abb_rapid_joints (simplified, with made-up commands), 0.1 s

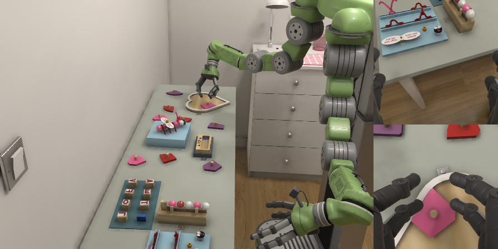R joints 56 24 39 31 98 -150 39, 450 -500 86, 25 58 -77, 92 -40 0, 33, tips 18 -25 147, 18 24 147, -18 26 147, -18 -25 146. L joints 76 11 35 59 115 -140 57, 388 563 140, 76 -40 -52, -48 -88 -3, 126, tips 18 74 147, 18 -74 147, -18 -74 147, -18 74 147. Torso joints 663. Base. Camera 648 1430 899, -5 -89 -45, -100 6 -1
T_ROB_R: MoveAbsJ [55.8,24.3,38.9,31.4,97.9,-150.2,39.0], v10, fine, tool0;
T_ROB_R: g_MoveTo 33.2;
T_ROB_R: Set_thumb [18.4,-25.1,146.6];
T_ROB_R: Set_index [18.4,24.1,146.8];
T_ROB_R: Set_middle [-18.4,25.8,146.9];
T_ROB_R: Set_ring [-18.4,-24.5,146.3];
T_ROB_L: MoveAbsJ [76.0,10.6,34.7,58.8,115.2,-139.8,57.4], v10, fine, tool0;
T_ROB_L: g_MoveTo 126.1;
T_ROB_L: Set_thumb [18.4,74.0,146.6];
T_ROB_L: Set_index [18.4,-74.1,146.5];
T_ROB_L: Set_middle [-18.4,-74.1,146.5];
T_ROB_L: Set_ring [-18.4,74.1,146.5];
Set_torso [662.6];
Set_base [0.0,0.0,0.0];

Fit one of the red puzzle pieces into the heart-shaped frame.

T_ROB_R: MoveAbsJ [50.6,24.7,41.8,29.0,99.5,-150.9,41.2], v300, fine, tool0;
T_ROB_R: g_MoveTo 36.2;
T_ROB_R: Set_thumb [18.4,-25.9,146.6];
T_ROB_R: Set_index [18.4,25.5,146.7];
T_ROB_R: Set_middle [-18.4,26.0,147.0];
T_ROB_R: Set_ring [-18.4,-25.7,146.3];
T_ROB_L: MoveAbsJ [75.9,10.6,34.7,58.8,115.2,-139.7,57.4], v10, fine, tool0;
